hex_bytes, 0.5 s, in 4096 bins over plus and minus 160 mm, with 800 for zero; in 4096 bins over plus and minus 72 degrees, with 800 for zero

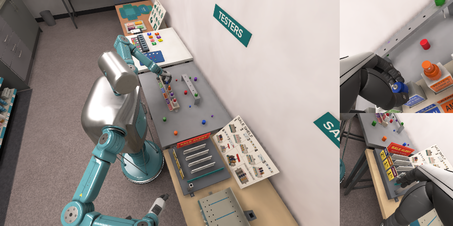R -74 926 54, 0 100 0, 54 0 84, 96, tips 15 -12 123, 21 106 124, 4 106 125. L -46 1013 1027, 0 100 -1, -89 0 -45, 19, tips 16 -28 124, 24 -61 125, 6 -63 125. Base. Camera 1114, -2 83 56, 100 2 0

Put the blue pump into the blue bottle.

80080080080080080000080080080080080080080080080080480E7FE7F3801B27F437F881E80A7FC7FD803800800800800800800
